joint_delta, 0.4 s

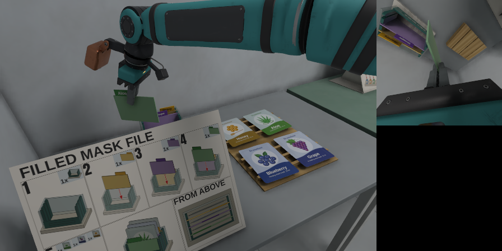R joints -45 12 83 7 67 -23, 602 575 222, 15 30 -94, -91 41 -2, 3. Camera -14 463 527, 82 -8 -56, -13 -99 -5

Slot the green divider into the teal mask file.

R570521468580600154497
